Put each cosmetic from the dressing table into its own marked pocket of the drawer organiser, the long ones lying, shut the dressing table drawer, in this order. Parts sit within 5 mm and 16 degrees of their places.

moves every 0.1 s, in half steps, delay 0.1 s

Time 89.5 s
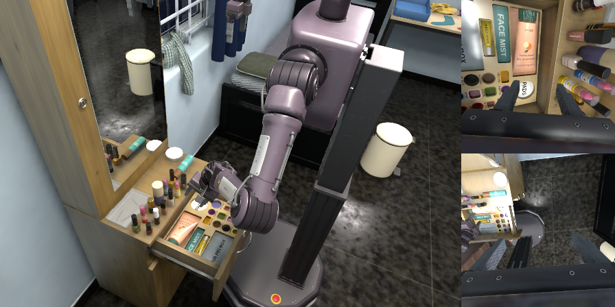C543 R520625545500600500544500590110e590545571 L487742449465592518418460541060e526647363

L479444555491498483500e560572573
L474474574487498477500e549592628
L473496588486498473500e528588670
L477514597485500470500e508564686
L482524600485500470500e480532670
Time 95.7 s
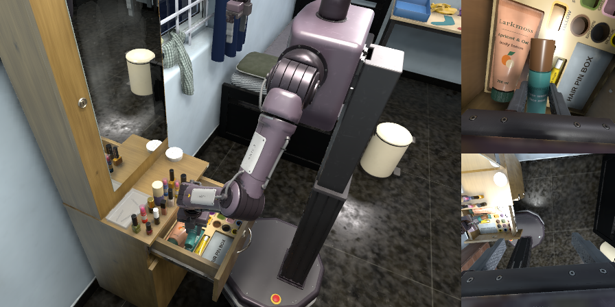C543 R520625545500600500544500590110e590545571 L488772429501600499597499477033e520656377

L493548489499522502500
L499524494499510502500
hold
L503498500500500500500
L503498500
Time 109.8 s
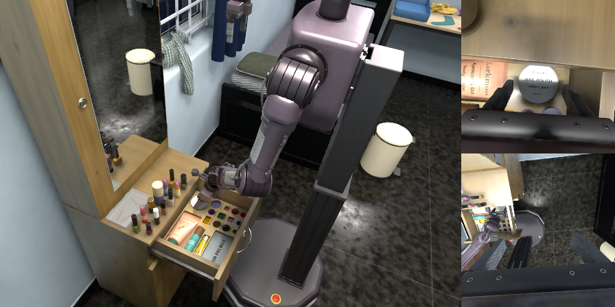C543 R520625545500600500544500590110e590545571 L493780476467593517543499590081e532667404

hold
hold
hold
hold
L500500500
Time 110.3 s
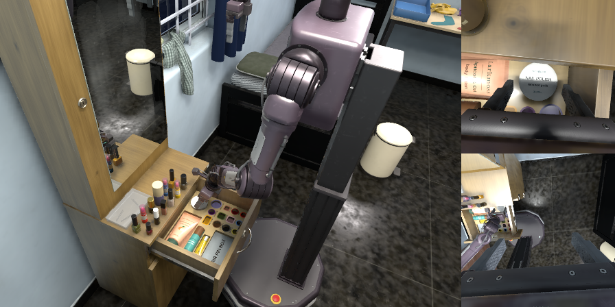C543 R520625546500600500544500590110e590545571 L493779476467593517543499590081e532667403

hold
hold
hold
L495474493500500497460
L490450490497500495460
L487432482494500488460
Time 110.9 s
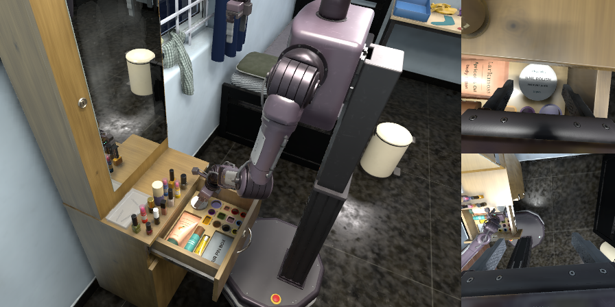C543 R520625546500600500544500590110e590545571 L493777476468593517543499590081e532667401

L486418479491500483500
L483412476489502478500e504494470
L482412478489500476461e515502494
L472412483486500476500e530512529
L465416490487500477500
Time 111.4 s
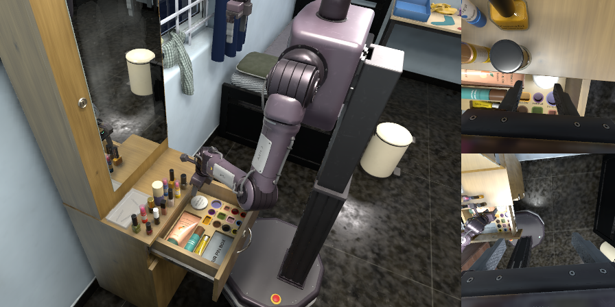C543 R520625545500600500544500590110e590545571 L488755471484598509543499590044e533665391

L460424496489500481500
L460436499491500485500
L465454503495500491500
L473472504
L486486502
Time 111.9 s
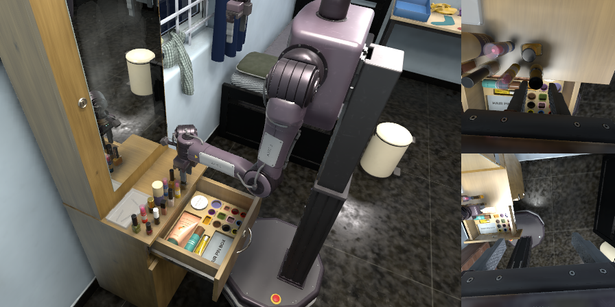C543 R520625546500600500544500590110e590545571 L477736470499600500543500590034e539669410

hold
L501498498
hold
L501502498
L500512497
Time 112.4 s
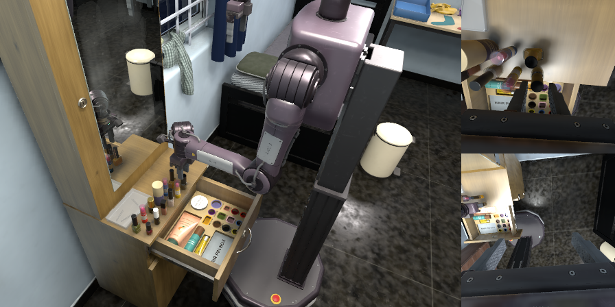C543 R520625545500600500544500590110e591545571 L476734470500600500543500590034e539669412

L498522496
L498524496
L500520497
L501510498
hold
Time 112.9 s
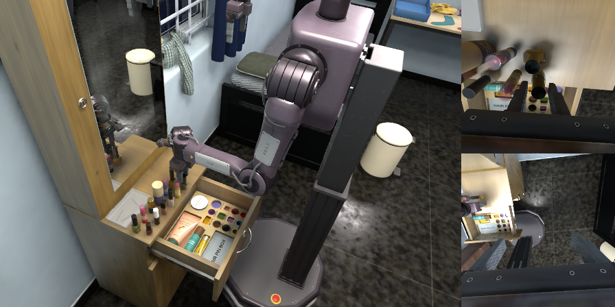C543 R520625545500600500544500590110e591545571 L475740470500600500543500590034e536669410

hold
L501500498500500500486
hold
hold
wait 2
L501498498500500500495
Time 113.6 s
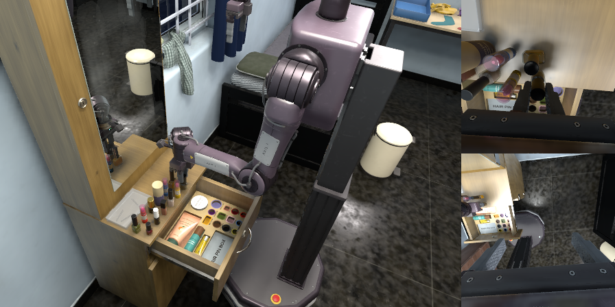C543 R520625546500600500544500590110e591545571 L475740470500600500543500590022e536669409

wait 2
L504498498
L511488493
L523480487
L544486476
L565502467
L565526463
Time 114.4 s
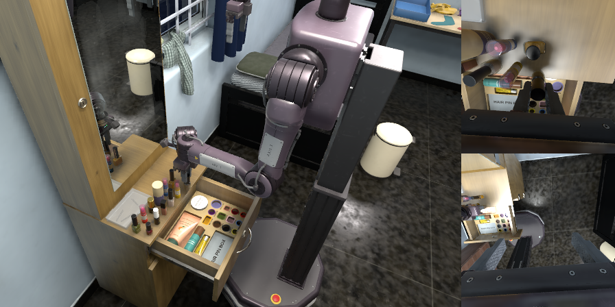C543 R520625546500600500544500590110e591545571 L480737467500600500543500590022e542669407

L561550465
L557564466
L557570466
L557570466
L557570466
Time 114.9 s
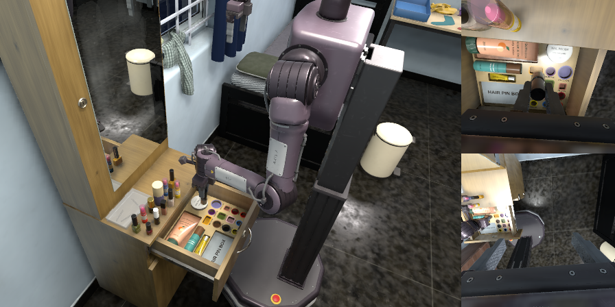C543 R520625545500600500544500590110e590545571 L496749459500600500543500590022e545666390

L555568470e486490473
L546564475
L525552484
L511540493
L504520498
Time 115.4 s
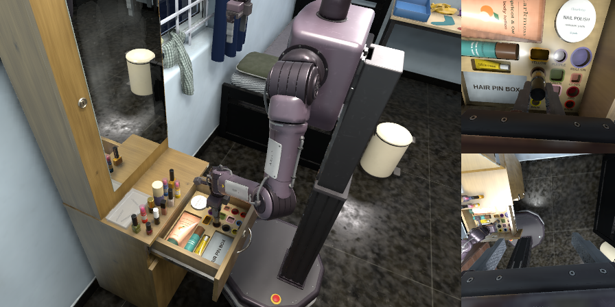C543 R520625545500600500544500590110e590545571 L510768451500600500543500590022e543664384

L503504500
hold
hold
hold
L501500498
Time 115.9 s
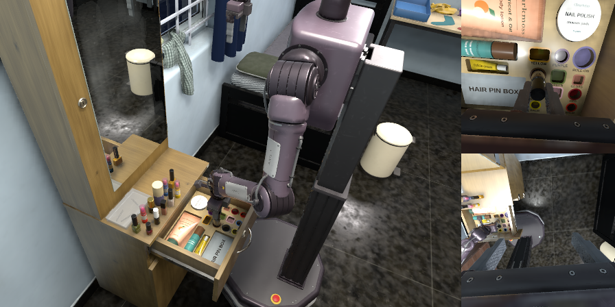C543 R520625545500600500544500590110e590545571 L510772451500600500543500590022e542664386

hold
L501502498502500501500
L502506497
L502508497
L500508500
L500510500
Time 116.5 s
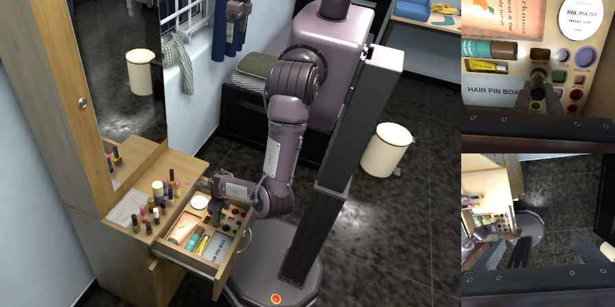C543 R520625545500600500544500590110e590545571 L511774450499600500543500590022e542664386

L501510498
L500510500
L502506501
hold
L501500498
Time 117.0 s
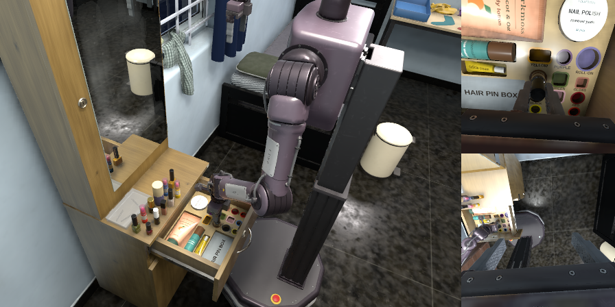C543 R520625545500600500544500590110e590545571 L511777450499600500543500590022e541665387

hold
hold
L500498500500500500510
L500498500500500500508
hold
hold
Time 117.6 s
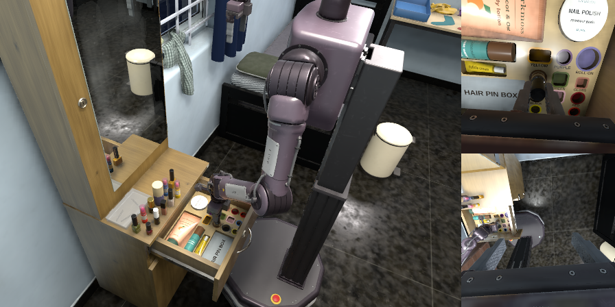C543 R520625545500600500544500590110e590545571 L511777450499600500543500590022e541665387

hold
hold
hold
L501484498
L501460498
L486436502
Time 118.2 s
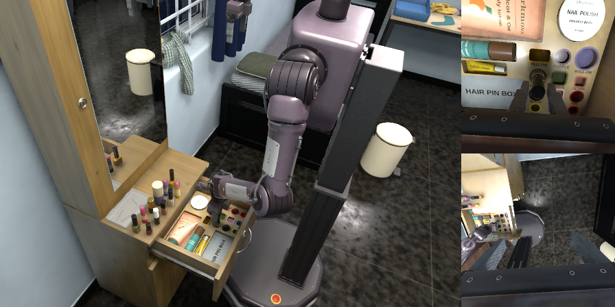C543 R520625545500600500544500590110e590545571 L511775451499600501543500590030e542665387

L463422504
L444418509
L434422512
L429424512
L429424512
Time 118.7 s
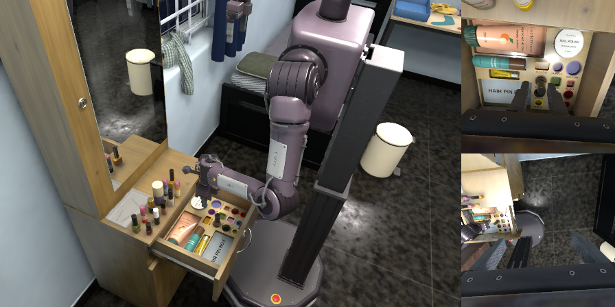C543 R520625545500600500544500590110e590545571 L497753453499600501543500590030e545664385

L433422508
L439418505
L441428510498500499500
L441448517
L444472522
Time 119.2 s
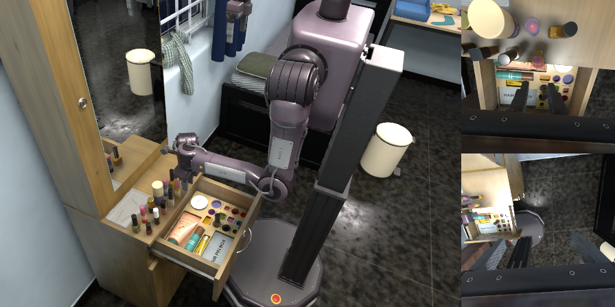C543 R520625545500600500544500590110e590545571 L479732455500600500543500590030e548669405

L454496519
L471506510
L489502501
hold
hold
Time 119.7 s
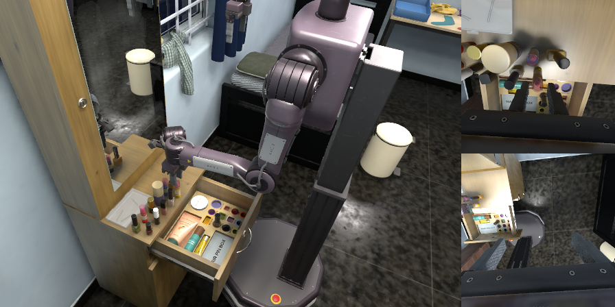C543 R520625545500600500544500590110e591545571 L470731459500600500543500590030e540669413

L503502500
L500512500
L498522499e475498483
L500524497
L502520497
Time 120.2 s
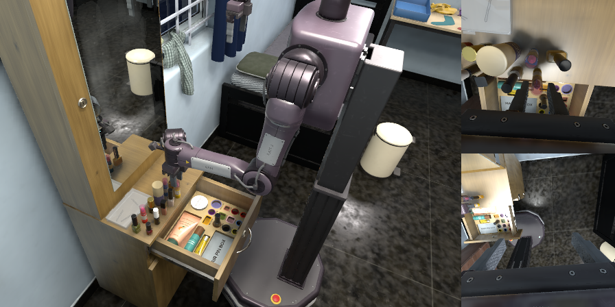C543 R520625546500600500544500590110e590545571 L470734459500600500543500590030e538669410

L503512500
hold
L501498498
hold
hold
hold
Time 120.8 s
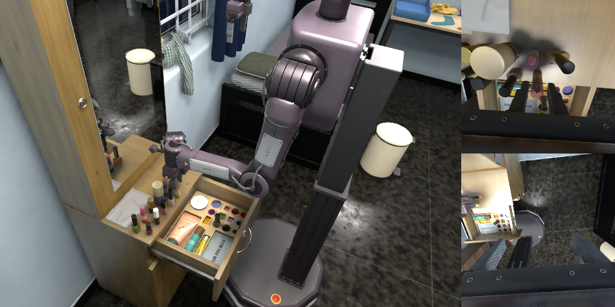C543 R520625546500600500544500590110e591545571 L470737459500600500543500590030e536669408

L501498498500500500487
hold
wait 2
L501500498
L501500498502500501494
L508494496
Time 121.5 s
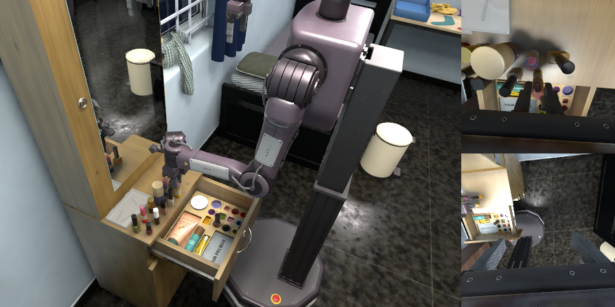C543 R520625545500600500544500590110e591545571 L470737459500600500543500590021e536669408

L519486492500500500500
L541484487500502500500
L569492478500506500500
L588506470500512500500
L595522468500514500500
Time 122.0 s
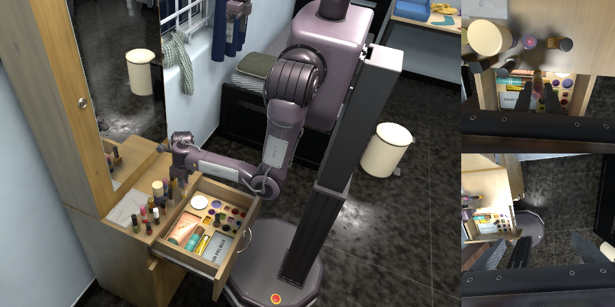C543 R520625546500600500544500590110e591545571 L479734456500600500545500589020e546669406

L592534468500516500500
L586546469501518498500
L582552474501518498500
L583554476500518500500
L586556476500518500500
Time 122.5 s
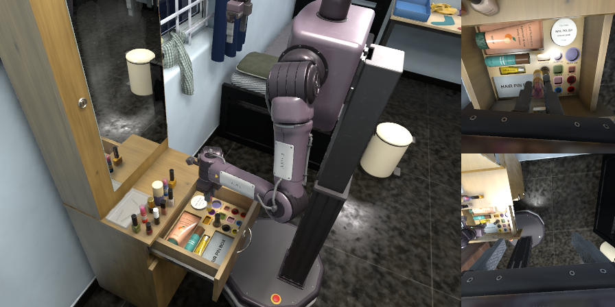C543 R520625545500600500544500590110e590545571 L504745449500600500559500581020e550662381

L586560476501518498500
L579560478501516498500
L569562481500512500500
L550558486500508500500
L527548491
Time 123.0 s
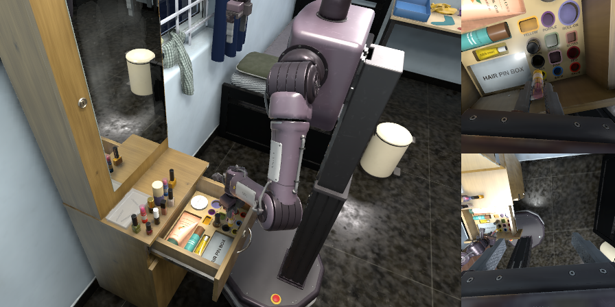C543 R520625545500600500544500590110e590545571 L526762443500600500571500571020e542656371

L511532499502500501500
L506514499
hold
L501498498
hold
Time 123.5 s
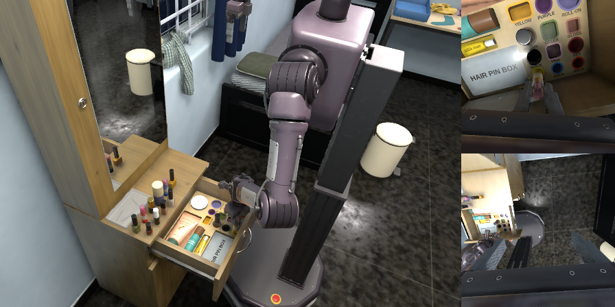C543 R520625545500600500544500590110e590545571 L529769442500600501571500570020e542658373

hold
L501500498
L503504500498500499500
L503508500
L500508500
L500510500
L501510498e491504505
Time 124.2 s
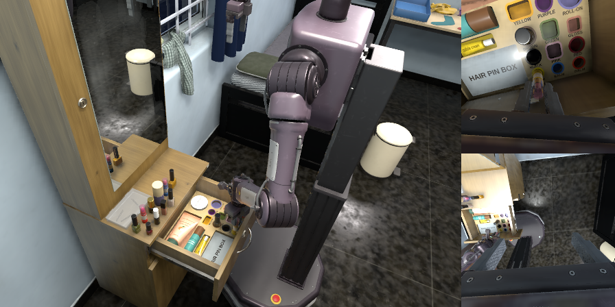C543 R520625545500600500544500590110e590545571 L530771442501600500571500570020e542658374

L501510498
L501508498
L501504498
hold
hold
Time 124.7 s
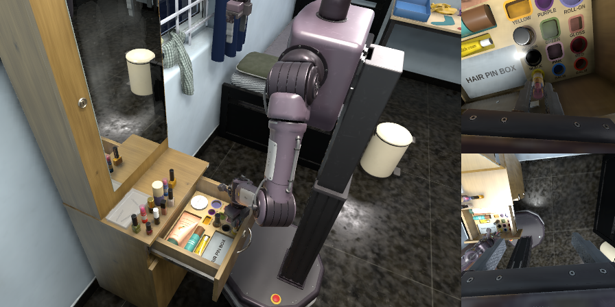C543 R520625545500600500544500590110e590545571 L530773442501600500571500570020e541659375

L501500498499500502510
L501500498499500502508
hold
hold
hold
hold
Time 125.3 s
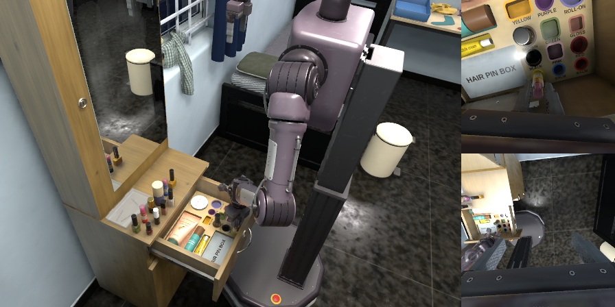C543 R520625545500600500544500590110e590545571 L530773442500600499571500570028e541659375

L500494500
L499470502
L492446501500498500500
L468432502500492500500
L438428507500484500500
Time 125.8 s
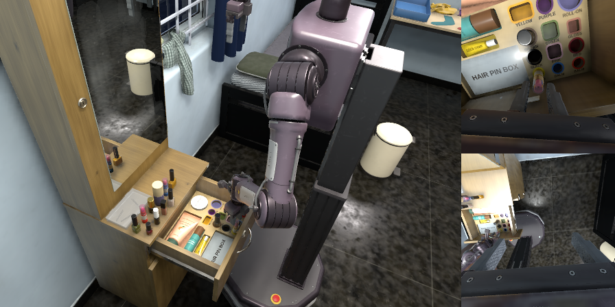C543 R520625545500600500544500590110e590545571 L529767442500600499571500570028e541657372

L421434509501478498500
L413440510501474498500
L409442509500472500500
L410444507499470502500
L411442506499470502500
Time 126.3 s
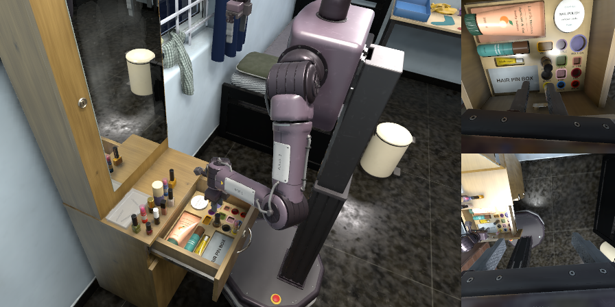C543 R520625545500600500544500590110e590545571 L507749444501600500555499584028e549660376

L412438504500470500500
L411438503500470500500
L411444506500474500500
L409460512500478500500
L410478513499484502500
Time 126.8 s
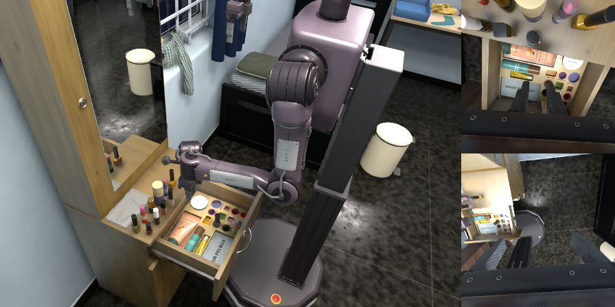C543 R520625545500600500544500590110e590545571 L482733446500600501529499596028e553669406

L427492511499490502500
L451502504
L476502501
hold
hold
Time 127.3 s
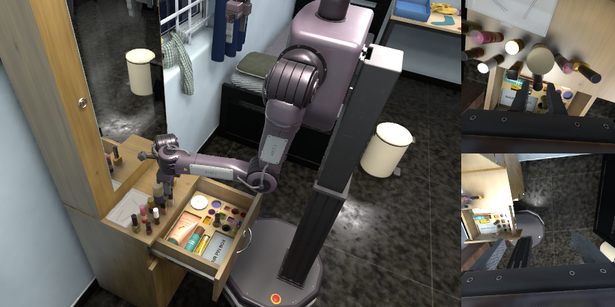C543 R520625545500600500544500590110e591545571 L465731448500600500521500598028e540669413

hold
L501512498e482496483
L501526498
L501526496
L502520497500500500500
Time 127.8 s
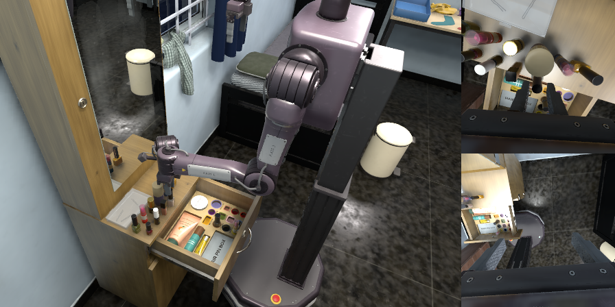C543 R520625546500600500544500590110e591545571 L465733448500600500521500598028e538669409

L503510500
hold
hold
hold
L501500498500500500486
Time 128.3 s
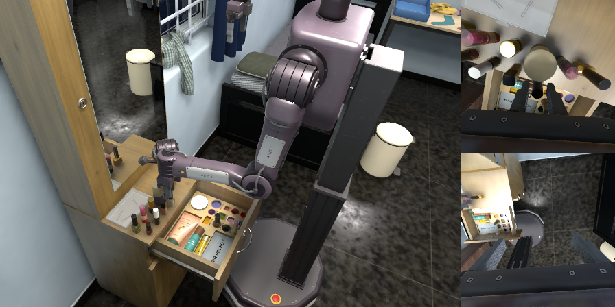C543 R520625545500600500544500590110e591545571 L465736448500600500521500598028e536669407

hold
hold
L501498498
hold
hold
L504496498500500500495
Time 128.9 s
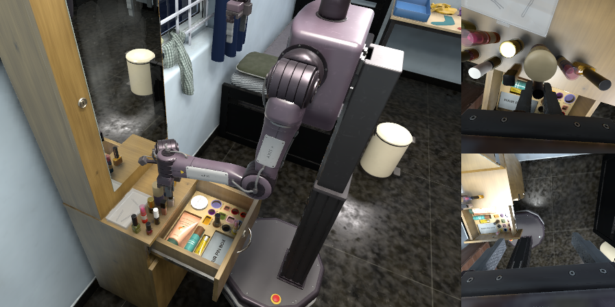C543 R520625545500600500544500590110e591545571 L465736448500600500521500598017e536668407

L514488501
L530482504
L559486509500502500500
L587498513500506500500
L598512519500510500500
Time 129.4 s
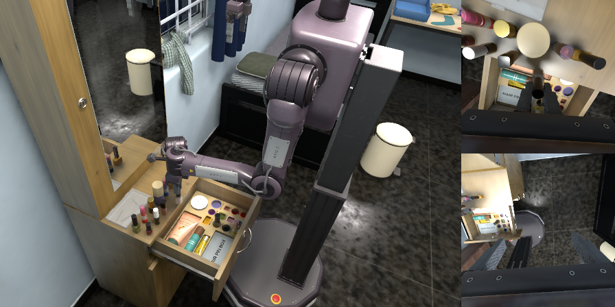C543 R520625545500600500544500590110e591545571 L475734450500600500522500598017e543669408

L596526520500510500500
L595538519500510500500
L593544518503512500500
L591546514503512500500
L593548508501512498500
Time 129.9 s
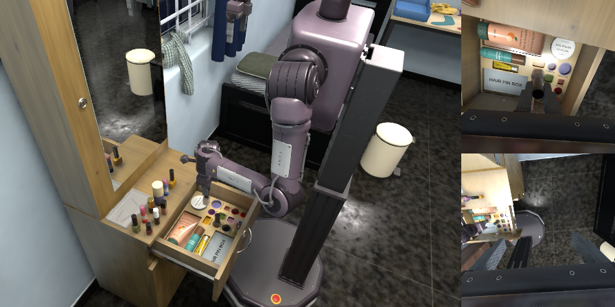C543 R520625545500600500544500590110e590545571 L499742455500600500531500595017e549665389

L593552505500512500500
L587558503500510500500
L570566499500508500500
L551572497501506498500
L530564498503504500500e478508518
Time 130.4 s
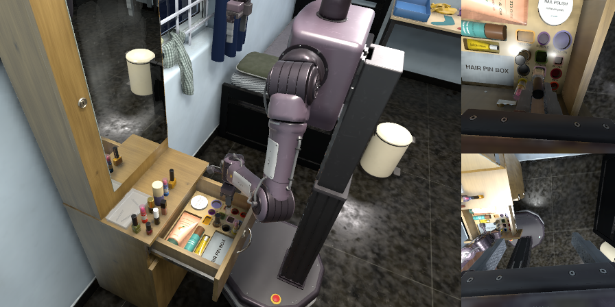C543 R520625545500600500544500590110e590545571 L523760457500600499541501591017e541662380

L510546500
L501524498
hold
hold
hold
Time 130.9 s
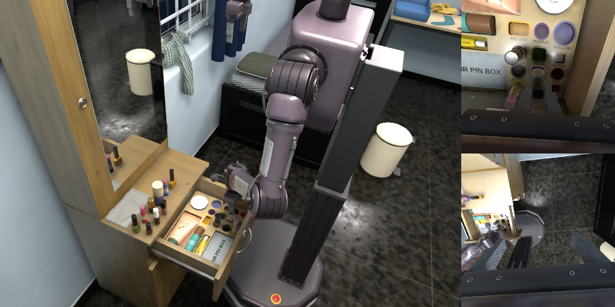C543 R520625545500600500544500590110e590545571 L526769457500600501542499591017e538663383

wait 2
L500500500
L500502500497500500500
L500506500
L501508498
L503508500
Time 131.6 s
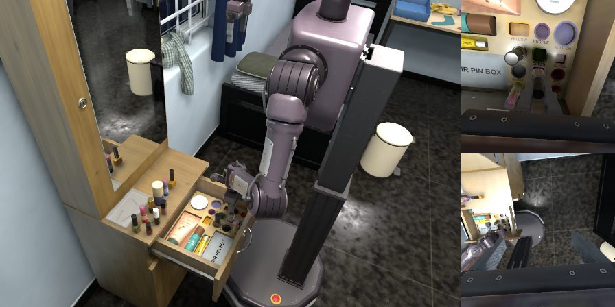C543 R520625545500600500544500590110e590545571 L525770457500600499542501591017e538663384

L503510500
L501510498
L501510498
L501506498
L501502498
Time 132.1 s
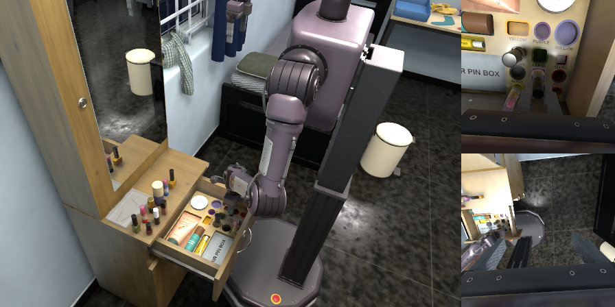C543 R520625545500600500544500590110e590545571 L526773457500600499542501591017e538664386

hold
hold
L500500500502500501511
hold
hold
hold
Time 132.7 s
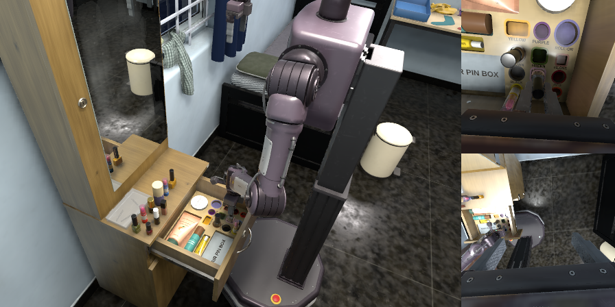C543 R520625545500600500544500590110e590545571 L526773457499600500542500591024e537664386

L500492497
L498472496
L489452494
L463440489500498500500
L434436481500496500500
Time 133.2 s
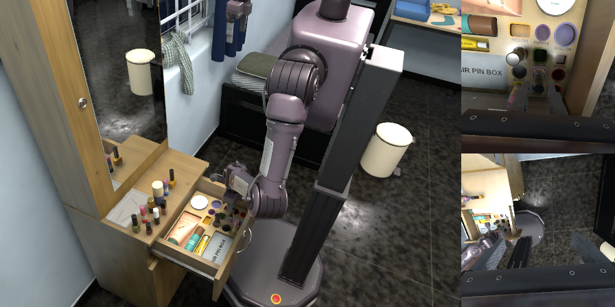C543 R520625546500600500544500590110e590545571 L524767456499600500542500591028e538663382

L417438475498494499500
L410442475498492499500e513502506
L412444476501490498500e511508519
L412442476500490500500e512516530
L412442473500490500500e511522547
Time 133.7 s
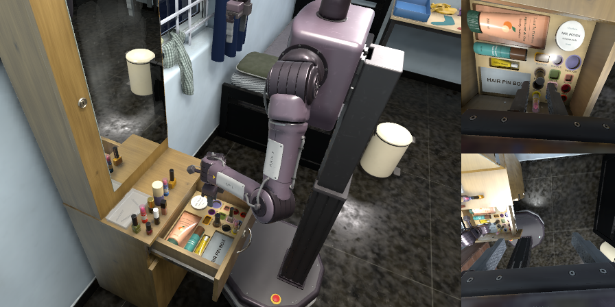C543 R520625545500600500544500590110e590545571 L502750450500600500536500593028e542662381

L412442473500490500500
L410446472500490500500
L406454474499492502500e485522593
L407470472497494500500e479514588
L414484473498494499500e464504561
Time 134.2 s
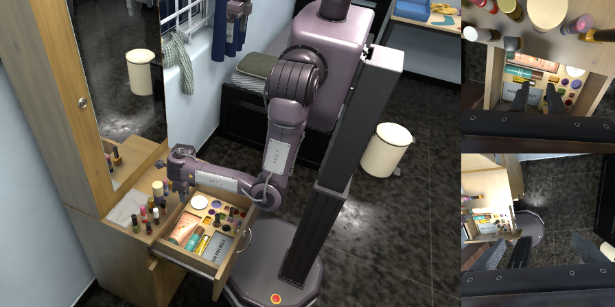C543 R520625545500600500544500590110e590545571 L476735442500600500527500596028e542668399

L432494479
L451502484
L475502490
hold
hold
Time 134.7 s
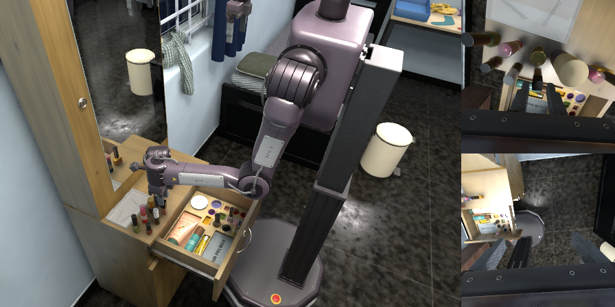C543 R520625545500600500544500590110e591545571 L460734437501600500524500597028e533668406

hold
hold
L501500498
L501512498
L500526497500498500500
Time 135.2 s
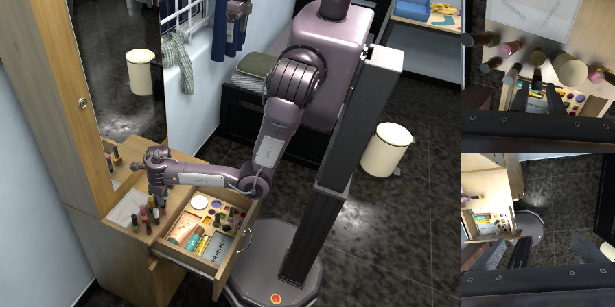C543 R520625545500600500544500590110e591545571 L460734438500600500525500597028e533668405

L500528497
L500524497
hold
L503502500
hold
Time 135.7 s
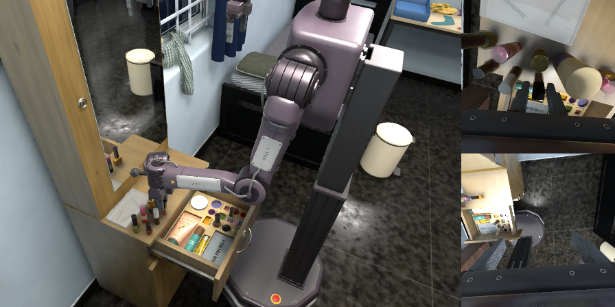C543 R520625545500600500544500590110e591545571 L459740437500600500524500597028e531667400

hold
L500498500502500501486
hold
hold
hold
